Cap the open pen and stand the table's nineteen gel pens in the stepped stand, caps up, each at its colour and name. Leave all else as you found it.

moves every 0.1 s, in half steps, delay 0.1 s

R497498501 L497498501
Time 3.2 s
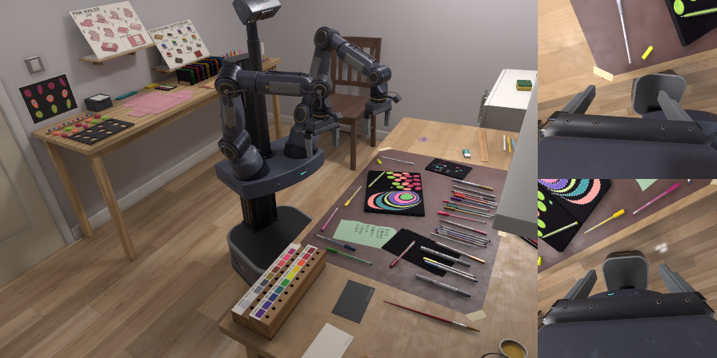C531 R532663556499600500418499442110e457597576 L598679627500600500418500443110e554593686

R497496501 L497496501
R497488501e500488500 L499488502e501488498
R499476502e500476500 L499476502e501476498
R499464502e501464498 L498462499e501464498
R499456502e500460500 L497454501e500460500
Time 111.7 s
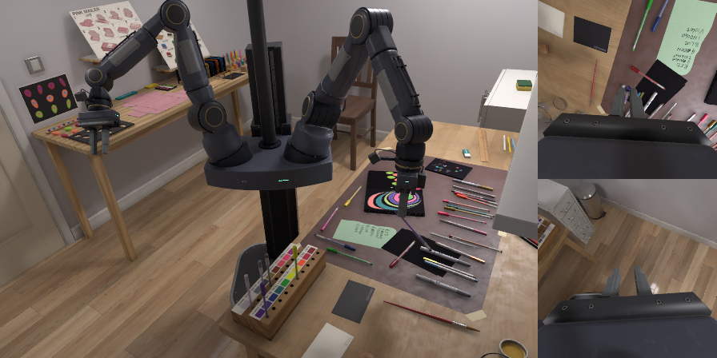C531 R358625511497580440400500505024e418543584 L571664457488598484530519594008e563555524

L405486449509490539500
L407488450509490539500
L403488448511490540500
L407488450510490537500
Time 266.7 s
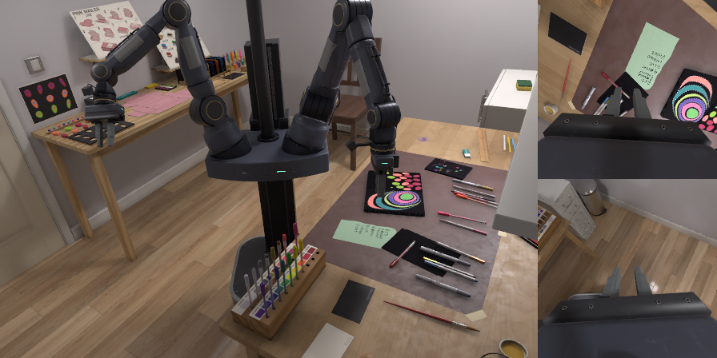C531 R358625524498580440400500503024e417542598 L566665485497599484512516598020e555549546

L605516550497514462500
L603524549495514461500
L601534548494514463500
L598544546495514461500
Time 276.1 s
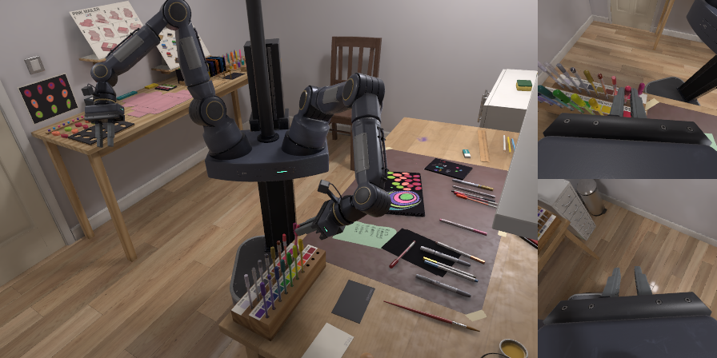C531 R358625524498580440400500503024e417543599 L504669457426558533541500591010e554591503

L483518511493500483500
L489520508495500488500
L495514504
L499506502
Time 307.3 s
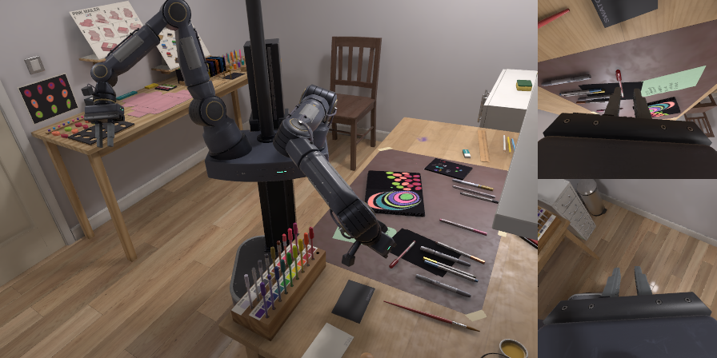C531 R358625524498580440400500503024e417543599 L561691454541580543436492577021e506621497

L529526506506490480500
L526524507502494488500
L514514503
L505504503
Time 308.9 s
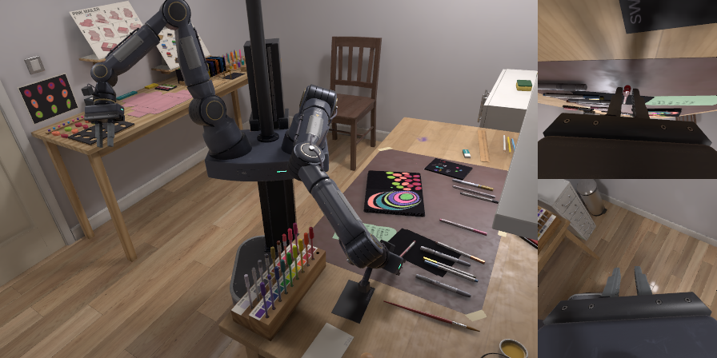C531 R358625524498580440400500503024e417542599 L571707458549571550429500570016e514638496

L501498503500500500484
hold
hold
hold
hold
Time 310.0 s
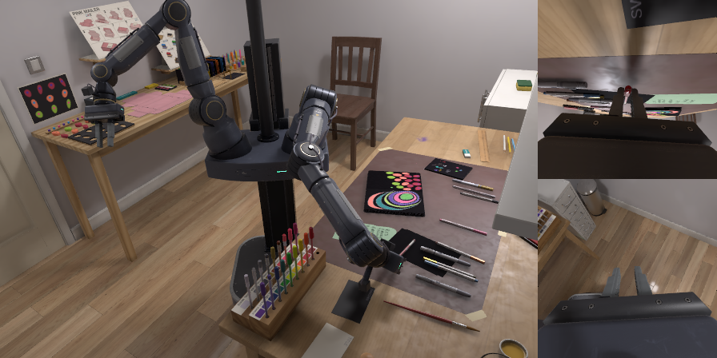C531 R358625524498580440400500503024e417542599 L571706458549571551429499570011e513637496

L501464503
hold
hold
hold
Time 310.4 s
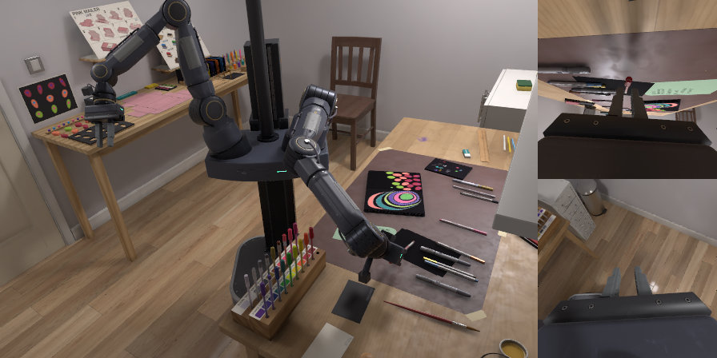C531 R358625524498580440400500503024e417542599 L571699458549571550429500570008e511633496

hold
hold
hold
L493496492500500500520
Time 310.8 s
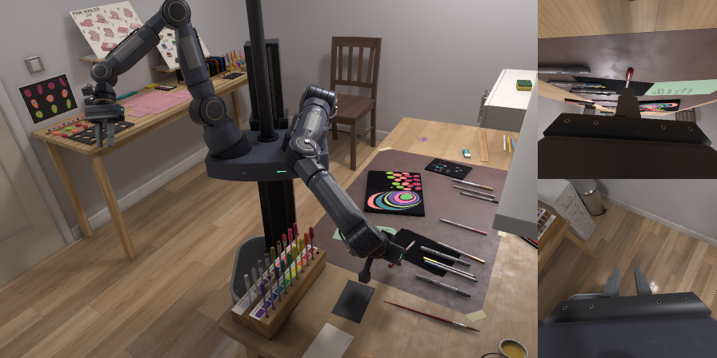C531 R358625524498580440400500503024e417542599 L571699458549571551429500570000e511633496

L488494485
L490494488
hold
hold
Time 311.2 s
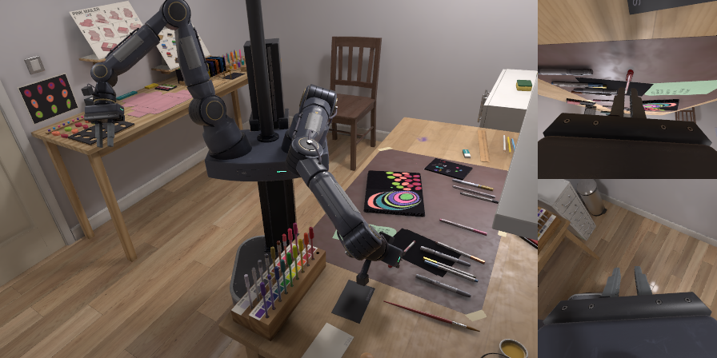C531 R358625524498580440400500503024e417542599 L569698456550571551429499570016e512633496

hold
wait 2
L505512507498502499496
L507526513
L508534515500504500500
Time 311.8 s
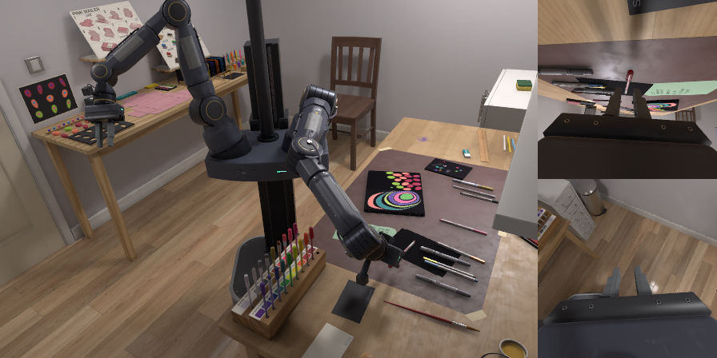C531 R358625524498580440400500503024e417542599 L569699456550571550429500571020e512634496

L506534510
L505530507
L503522504
L501512503
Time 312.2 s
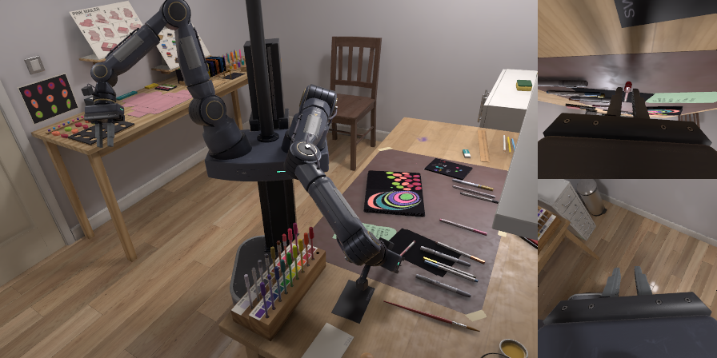C531 R358625524498580440400500503024e417542599 L570706458551571549430500572016e511637496

hold
hold
L502500501498500499484
hold
hold
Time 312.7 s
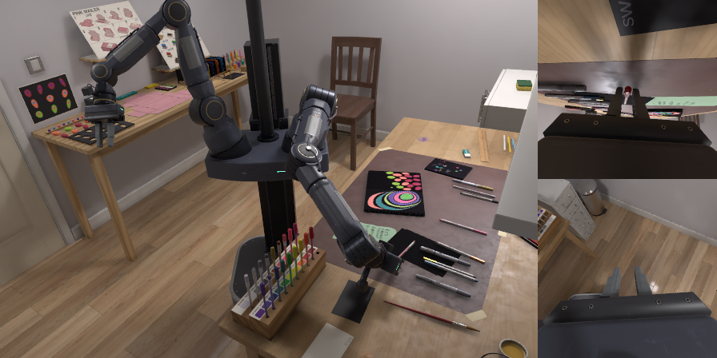C531 R358625524498580440400500503024e417542599 L570708458551571549430500572016e512638497

hold
L502498501
L502490501
L501478503
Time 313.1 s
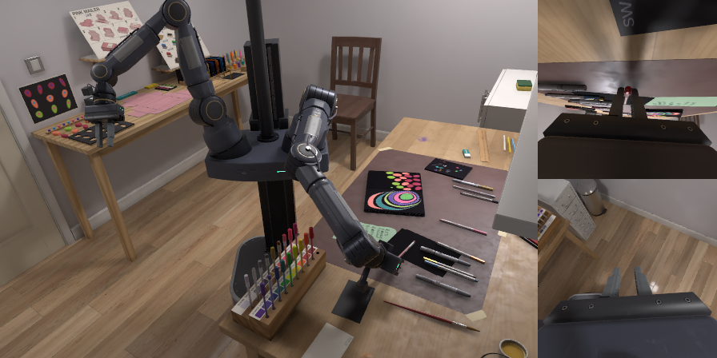C531 R358625524498580440400500503024e417542598 L570708458551571549430501572011e511638497

L501460503
L499452502
L501466503
L501486503
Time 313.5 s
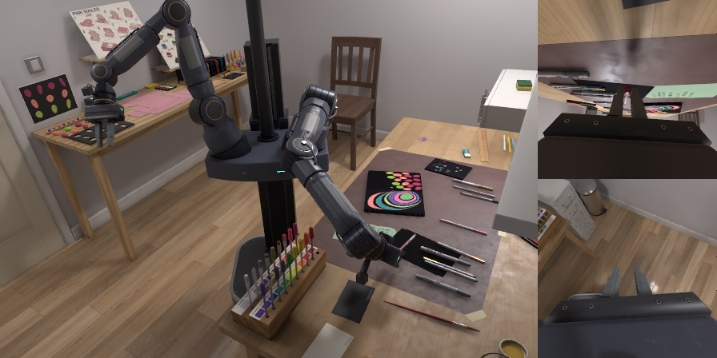C531 R358625524498580440400500503024e417542599 L570700458551571549431501572011e509634497

hold
hold
hold
L497490501492500507500
L495480502482500513500
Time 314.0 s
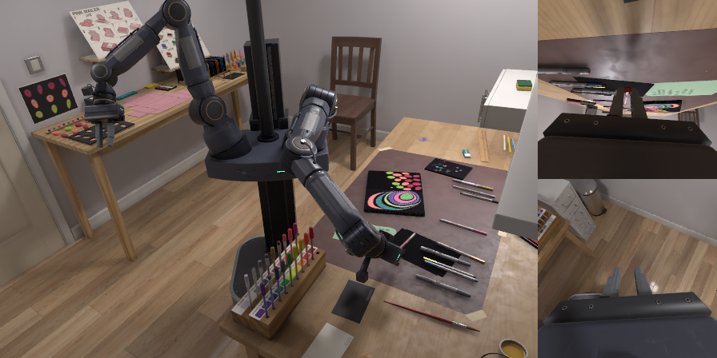C531 R358625524498580440400500503024e417542599 L570699458551571549430501572011e508633497

L491472504474500516500
L488470505468500517500
L488466505465502520500
L488464505467502521500
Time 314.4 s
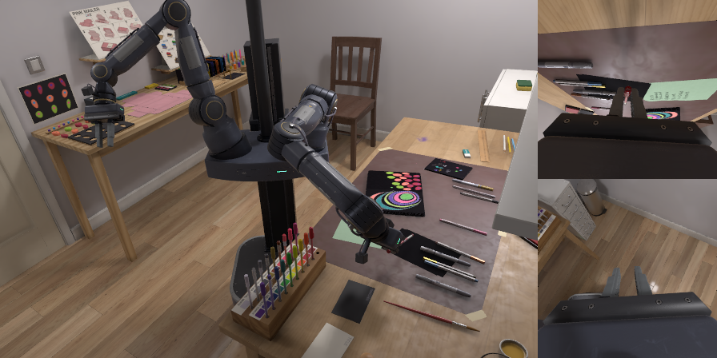C531 R358625524498580440400500503024e417542599 L568693458541585533430507571011e501622499

L488464505467502521500
L487464503467502521500
L487464504467504521500
L487464504468504522500
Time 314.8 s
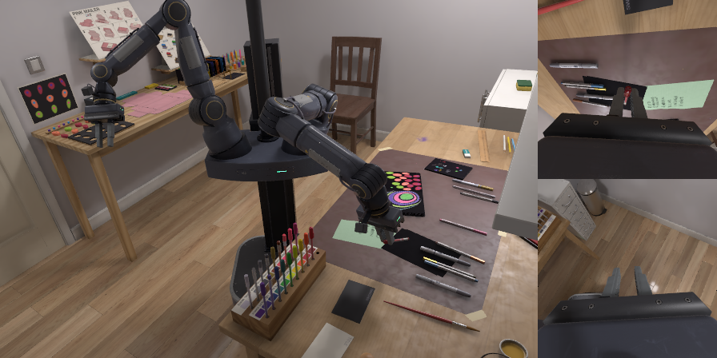C531 R358625524498580440400500503024e417542598 L565686459528596509430513570011e496605503

L485464503468504522500
L485462503467504524500
L484462505467506524500
L484460505467506524500
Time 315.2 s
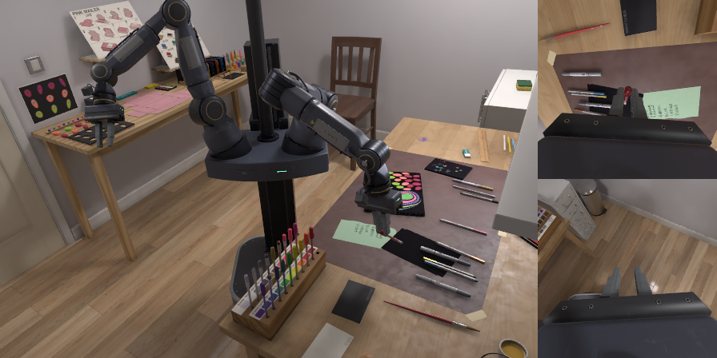C531 R358625524498580440400500503024e417542598 L562680459514598489430518569011e499587509

L482460504469506525500
L480458503471506526500
L478456504471508526500
L475456505471508526500
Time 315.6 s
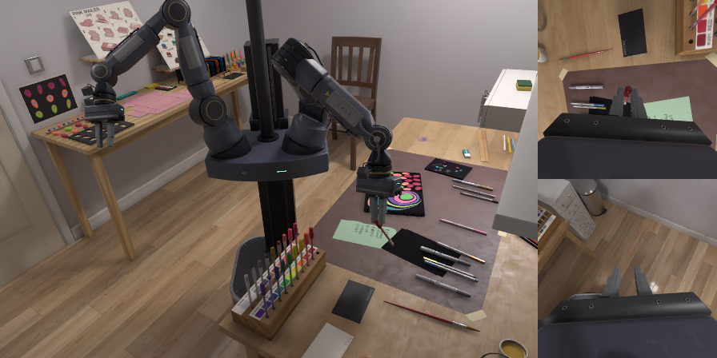C531 R358625524498580440400500503024e417542598 L558670460493593464429521567011e510570517

L472454506472508528500
L469454507474508529500
L462454508475508530500
L454458510477510531500
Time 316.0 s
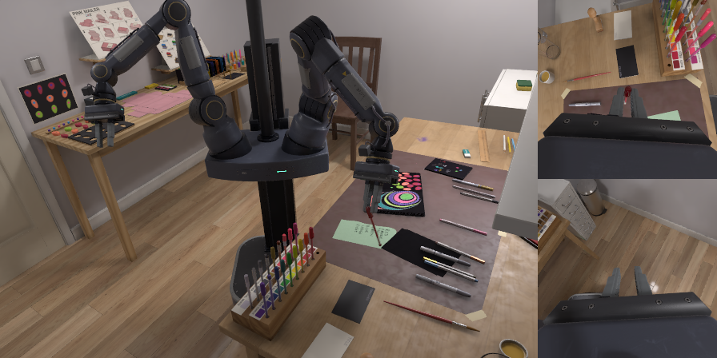C531 R358625524498580440400500503024e417542598 L551661461474581447429520567011e523559525

L446466513478510534500
L438478515482508536500
L431496516483506536500
L429510515485506537500
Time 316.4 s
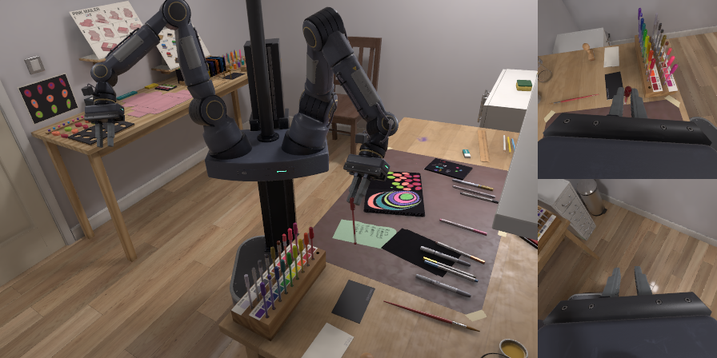C531 R358625524498580440400500503024e417542598 L539655463453563439429513569011e532554530

L436524514489504535500
L448528514491502531500
L462524512494502520500e501536458
L473518509497500510500
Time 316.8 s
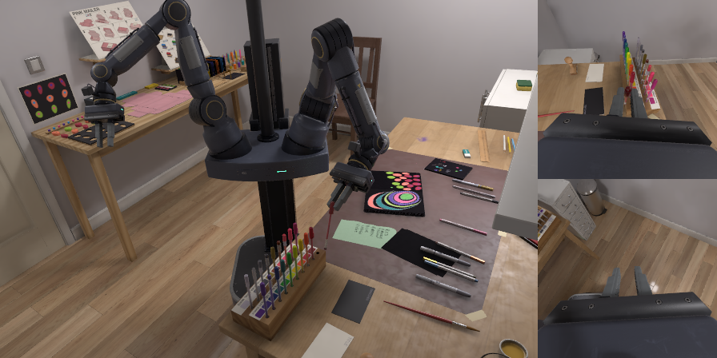C531 R358625524498580440400500503024e417542598 L527660466438545436428502570011e537561522

L483512507498500504500
L491506504499500502500
L496502503
hold
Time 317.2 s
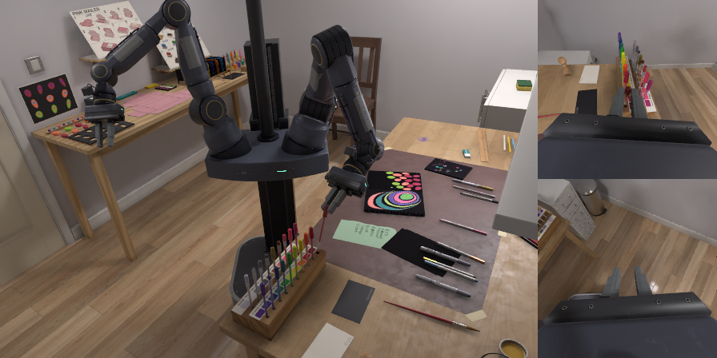C531 R358625524498580440400500503024e417542598 L524662467437543435428501570011e536564518

hold
hold
L504502505
L505506507500502500500
L506508510
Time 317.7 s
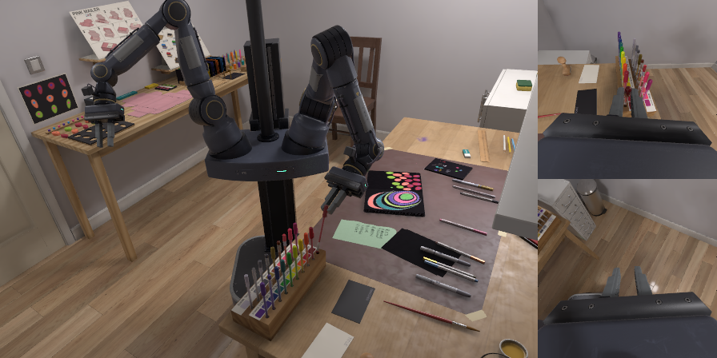C531 R358625524498580440400500503024e417542598 L524663467437543435429501570011e536564518

L505508507
L503506504
L498504499504500497500
L491502491509500491500
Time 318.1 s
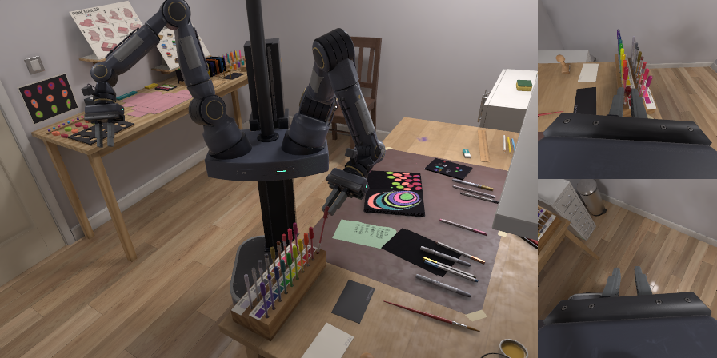C531 R358625524498580440400500503024e417542598 L524665468436543436429500571011e537566516

L485500485515500485500
L478500482520500479500
L476502481523500478500
L478508477523500478500
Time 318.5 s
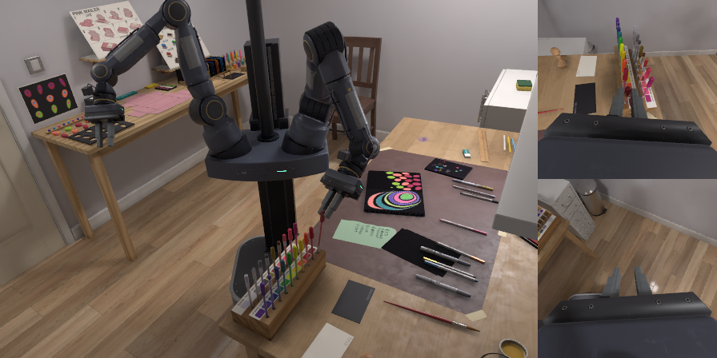C531 R358625524498580440400500503024e417542598 L521665464442557442429501571011e531562520

L481516481519500481500
L487520486514500487500
L492518494506498492500e474512493
L496512498
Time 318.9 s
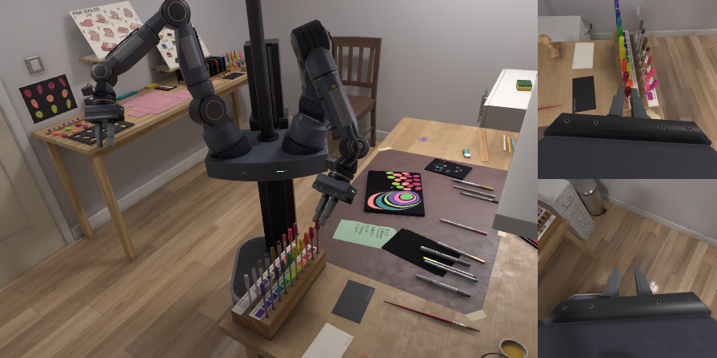C531 R358625524498580440400500503024e417542598 L517669460450570450429500571011e523560523

L499506502
hold
hold
hold
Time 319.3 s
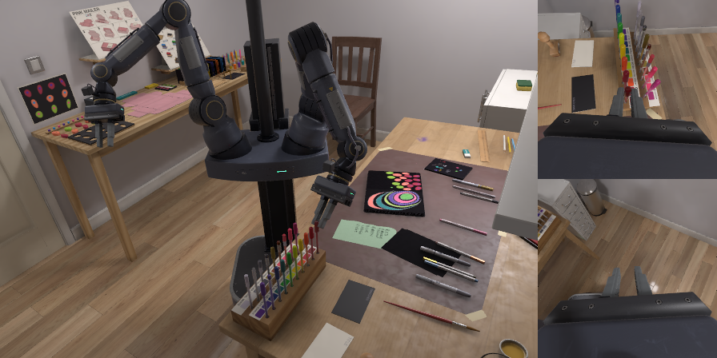C531 R358625524498580440400500503024e417542598 L517670460451571450429501570011e521561522

L501500503500502500510
L501500503500502500509
hold
L502498501
hold
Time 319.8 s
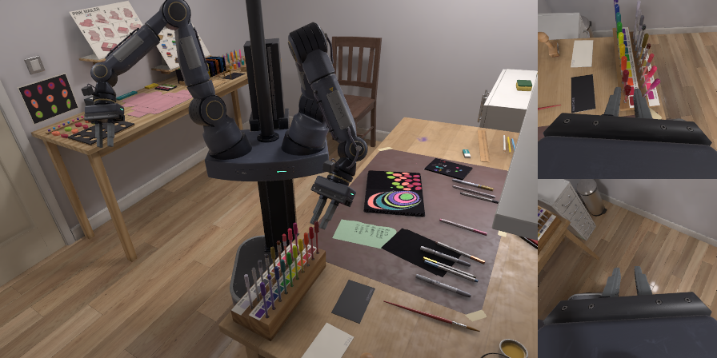C531 R358625524498580440400500503024e417542598 L517670460451571450429501571021e521562522

hold
L507488508
L517466520
L531444532
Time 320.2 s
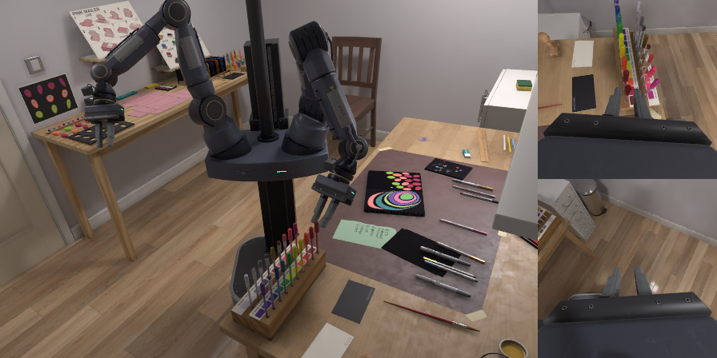C531 R358625524498580440400500503024e417542598 L517669460451571450429501571020e521561523

L540430541e530450565
L546424546500500500540e533448576
L549420550500500500540e539450585
L547422549500500500540
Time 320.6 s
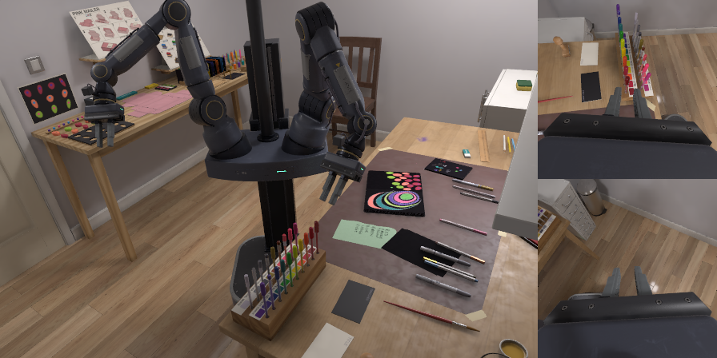C531 R358625524498580440400500503024e417542598 L524656468451571450429501571020e527551535

L544428545502500501540
L537440537502500501540
L530454529500500500534
L519470521
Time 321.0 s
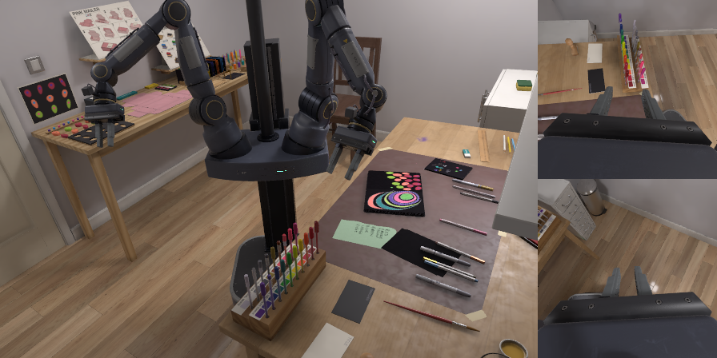C531 R358625524498580440400500503024e417542598 L534641477451571450429500571050e536543554

hold
L503496504
hold
hold
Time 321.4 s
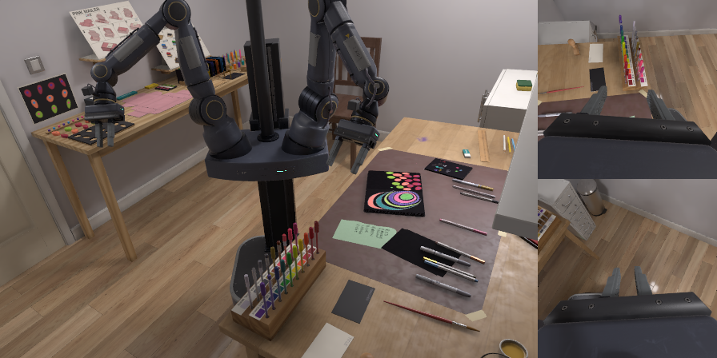C531 R358625524498580440400500503024e417542598 L536638480451571450429501571070e539542560

hold
hold
hold
hold
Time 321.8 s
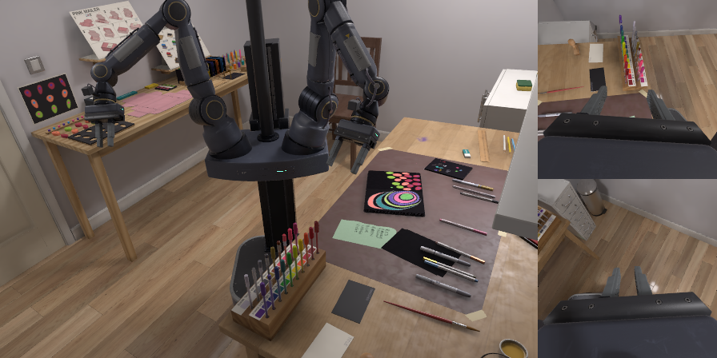C531 R358625524498580440400500503024e417542598 L536638480451571450429501571070e539542560

hold
hold
hold
hold
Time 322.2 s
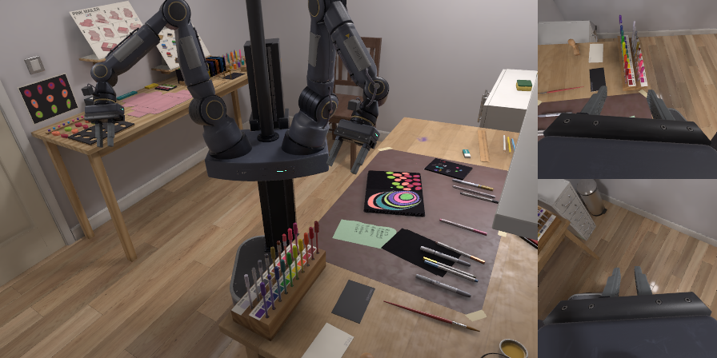C531 R358625524498580440400500503024e417542598 L536638480451571450429501571070e539542560

done
